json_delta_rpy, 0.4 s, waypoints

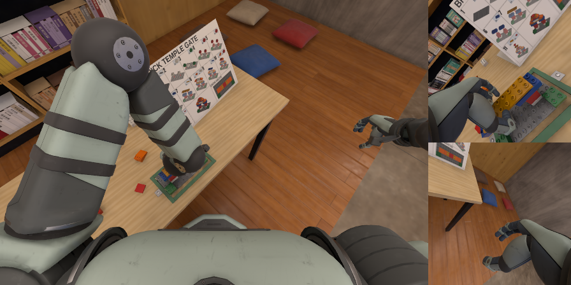R 390 -443 937, -1 1 -100, 98 -18 -1, 44, tips 13 11 104, 20 67 105, 5 68 105, -8 34 55. L 365 125 813, 0 -13 -99, -71 -70 9, 21, tips 14 -16 91, 14 -61 92, 5 -38 53, -9 -36 47. Base. Head 0 62. Camera 116 -1 1422, 47 0 -88, 0 -100 0

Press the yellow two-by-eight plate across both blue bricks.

{"right": {"position": {"x": -0.3, "y": 0.0, "z": 0.0}, "thumb": {"thumb_x": 0.0, "thumb_y": -0.3, "thumb_z": 0.1}, "index": {"index_x": 0.0, "index_y": 0.6, "index_z": 0.0}, "middle": {"middle_x": 0.0, "middle_y": -0.2, "middle_z": 0.0}, "ring": {"ring_x": 0.0, "ring_y": 0.2, "ring_z": -0.4}}, "left": {"position": {"x": -15.3, "y": -16.6, "z": 8.2}, "rotation": {"roll": 6.7, "pitch": -0.4, "yaw": -0.1}, "grip": 0.35, "thumb": {"thumb_x": -1.2, "thumb_y": 4.2, "thumb_z": 0.0}, "index": {"index_x": -1.0, "index_y": -5.9, "index_z": 0.0}, "middle": {"middle_x": 0.0, "middle_y": 1.1, "middle_z": 8.3}, "ring": {"ring_x": 1.0, "ring_y": 2.2, "ring_z": 7.3}}, "base": {"forward": -0.3, "left": -0.1, "turn_left": 0.0}}
